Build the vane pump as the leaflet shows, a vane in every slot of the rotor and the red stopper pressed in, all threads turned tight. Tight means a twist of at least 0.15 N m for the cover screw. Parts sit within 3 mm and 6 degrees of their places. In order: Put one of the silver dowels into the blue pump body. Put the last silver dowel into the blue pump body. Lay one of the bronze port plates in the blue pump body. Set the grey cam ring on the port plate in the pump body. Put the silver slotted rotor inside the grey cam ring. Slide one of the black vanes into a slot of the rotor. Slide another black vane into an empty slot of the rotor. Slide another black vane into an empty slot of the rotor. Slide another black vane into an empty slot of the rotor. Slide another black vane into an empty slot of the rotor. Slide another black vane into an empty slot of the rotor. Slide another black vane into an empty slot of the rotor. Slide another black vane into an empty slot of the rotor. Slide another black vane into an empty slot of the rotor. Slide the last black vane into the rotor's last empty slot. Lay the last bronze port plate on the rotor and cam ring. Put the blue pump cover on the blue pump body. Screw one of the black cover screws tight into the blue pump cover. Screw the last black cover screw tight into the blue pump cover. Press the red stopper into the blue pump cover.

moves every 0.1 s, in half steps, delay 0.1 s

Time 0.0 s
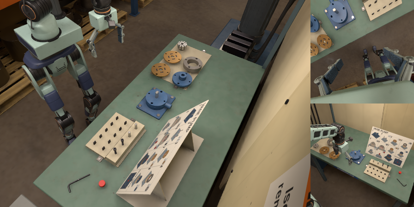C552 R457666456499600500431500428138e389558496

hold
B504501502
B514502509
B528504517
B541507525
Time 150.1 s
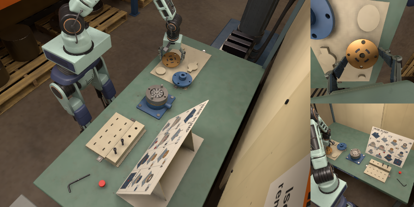C552 R536723512505598520403500523111e479584498

R486438445496500500500
R479446420494500502500
R475454409493500503500
R472462404493500503500
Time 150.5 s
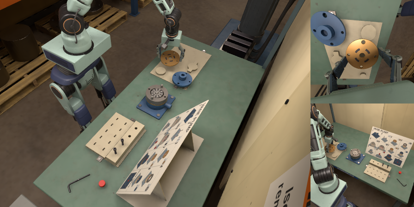C552 R533712500505598517403501523111e473578495

R472468402493500503500
R473470399493500503500
R471470400491500504500
R471470400490498502500
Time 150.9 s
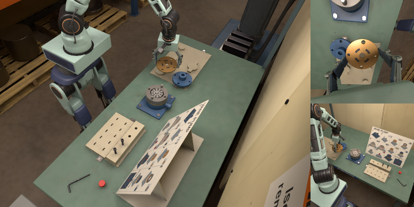C552 R527706478503599512403500522111e467572488

R472470402493498503500
R472470402493500503500
R473472399491500504500
R472478402493500503500
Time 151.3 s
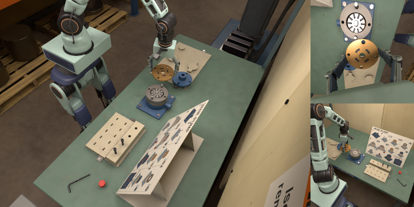C552 R521700457501600506402500522111e463569482

R474486407492500501500
R477494421492500501500
R483508444e515510490
R491520465496500501500e523514493
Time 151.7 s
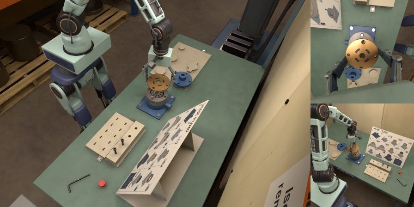C552 R515699437500600501402500521111e463570476

R496522482e519514495
R499516496e511508496
R499508503
hold
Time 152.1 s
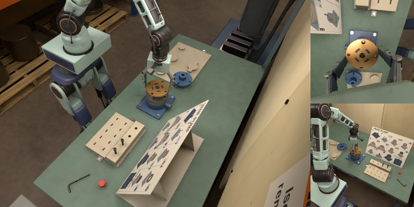C552 R514703435499600500402499521111e466571475

R500496500
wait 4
R500498500
R500502500500498500500
R500510500
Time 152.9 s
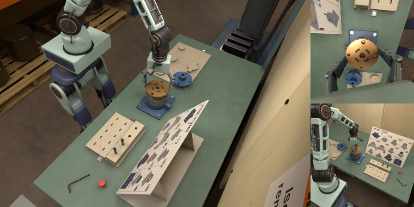C552 R514704435499600500402499521111e467572475

R500514500
R498512501
R498508501
R500504500
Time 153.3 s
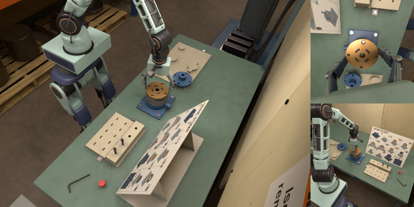C552 R514708435499600500402499521111e469573474

hold
hold
hold
R500502500
R500510500
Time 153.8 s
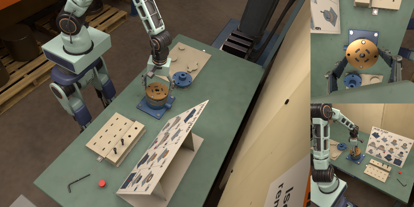C552 R514708435499600500402499521111e469573474

R500512500
R498508501
R498502501
hold
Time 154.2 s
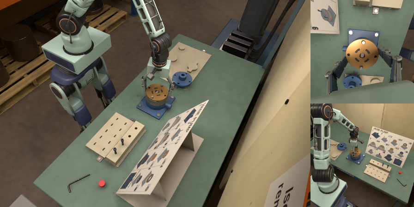C552 R514711435499600500402499521111e471575474

R500498500
hold
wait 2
R500502500500500500514
hold
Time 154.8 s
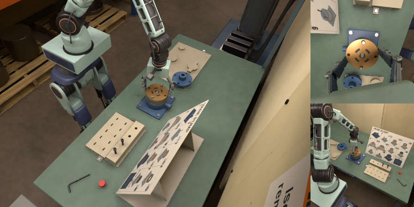C552 R514711435499600500402499521111e471575474

hold
hold
hold
hold
hold
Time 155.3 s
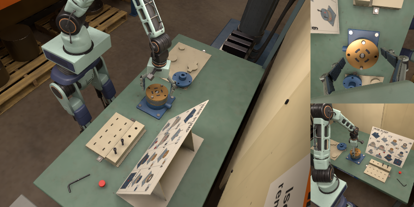C552 R514711435499600500402499521125e471575474

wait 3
R503488503500498500500
R507478506500494500500
R515474516500486500500
R522476526500478500500
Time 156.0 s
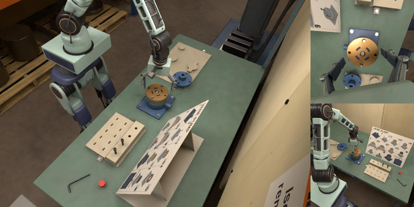C552 R516707437499600500401499515125e469573475

R532482535500470500500
R536488540500466500500
R537494542500464500500
R539498541500464500500
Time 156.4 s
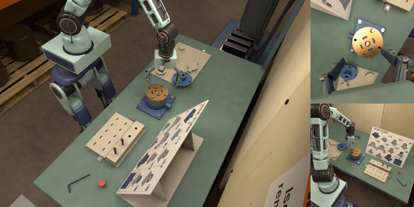C552 R523705445500600500400500491125e469573477

R538500539500464500500
R536500540500464500500
R536498540500464500500
R537498542502464499500
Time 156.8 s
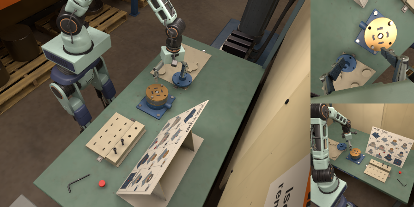C552 R531704453499600499407499464125e472575479

R536500540502464499500
R538500539500464500500
R539500541500464500500
R537500542500464500500
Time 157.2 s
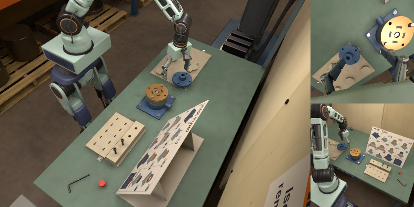C552 R539704461499600500418499442125e474577480

R536504540500466500500
R536506540499466498500
R530512536502470499500
R528516530502474499500
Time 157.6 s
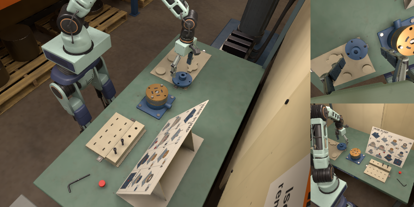C552 R547706471499600500438499421125e479582482

R520526520499480498500
R514532514499486498500
R505530507
R503522501
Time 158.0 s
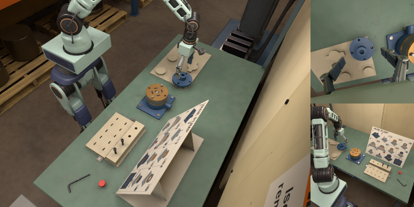C552 R551712474499600499447499415125e483586483

R500512500
hold
hold
hold
hold
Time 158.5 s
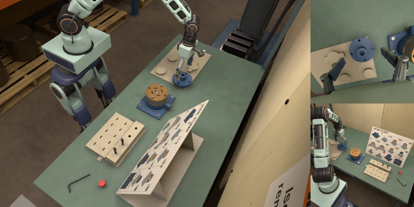C552 R551713474500600500447500415125e484587483

R500508500
R500518500
R500528500
R500536500
R500540500
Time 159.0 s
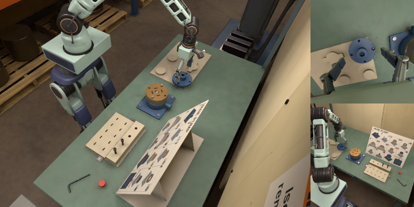C552 R550718474500600500447499415125e486589483

R500538500
R500532500
R500524500
R500514500
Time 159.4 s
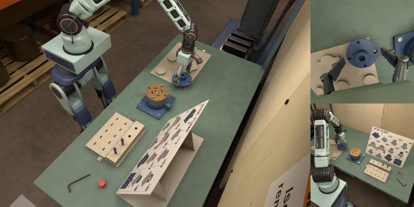C552 R550725474499600500447499415125e489593482

hold
hold
R500500500500500500473
hold
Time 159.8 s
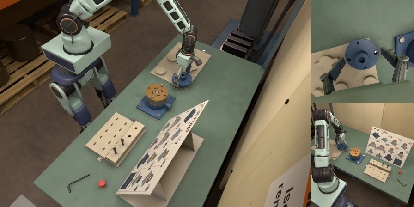C552 R550726474500600500447500415125e489594482

hold
hold
hold
hold
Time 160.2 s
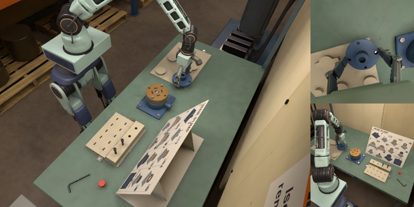C552 R551726474500600500447500415111e489594482

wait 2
R497488499
R497472497
R489444487
R479422474
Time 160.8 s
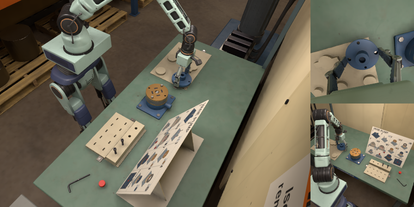C552 R550724473499600500447499415111e487590482

R463414458
R452420445
R442432436
R439444435
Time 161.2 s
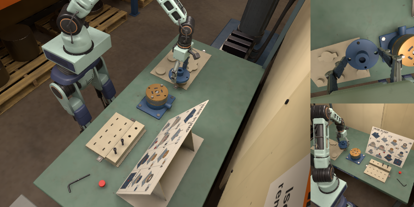C552 R543710465500600500447500415111e478581478

R438450431
R437452430
R435458430
R435466430
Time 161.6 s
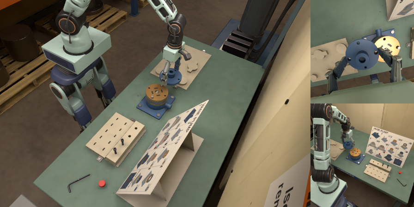C552 R529700451500600500447500415111e466572472

R442480436
R453496449
R469516469
R483528483
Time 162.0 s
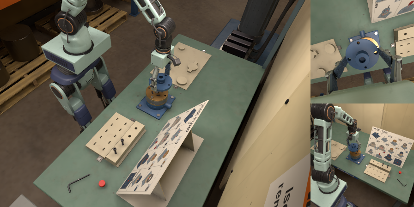C552 R516697436500600500447500415111e459568467

R493524492
R499512498
R498502501
hold
